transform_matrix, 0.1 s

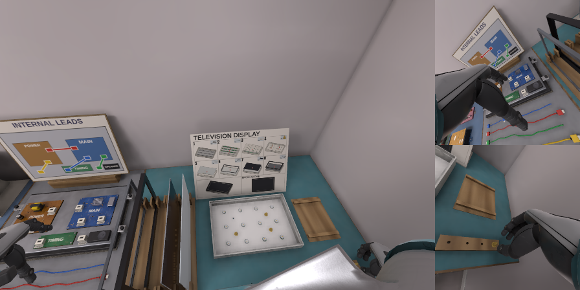R 67 -527 66, 1 0 -100, 69 -72 0, 22, tips 15 29 124, 24 65 125, 6 66 125. L 375 347 246, 0 0 -100, -100 0 0, 96, tips 15 12 123, 21 -106 124, 4 -106 125. Base. Head -20 45. Camera 96 -28 751, 67 -25 -70, -35 -94 0
right matrix: 0.720 0.694 0.007 0.067 0.694 -0.720 0.003 -0.527 0.007 0.003 -1.000 0.066; gripper: 0.022; thumb: 0.015 0.029 0.124; index: 0.024 0.065 0.125; middle: 0.006 0.066 0.125
left matrix: 0.000 -1.000 0.000 0.375 -1.000 0.000 0.000 0.347 0.000 0.000 -1.000 0.246; gripper: 0.096; thumb: 0.015 0.012 0.123; index: 0.021 -0.106 0.124; middle: 0.004 -0.106 0.125
base: 0.000 0.000 0.000
head: -0.352 0.781

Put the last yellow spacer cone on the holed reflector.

right matrix: 0.720 0.694 0.007 0.067 0.694 -0.720 0.003 -0.527 0.007 0.003 -1.000 0.062; thumb: 0.016 0.028 0.124; index: 0.024 0.066 0.125
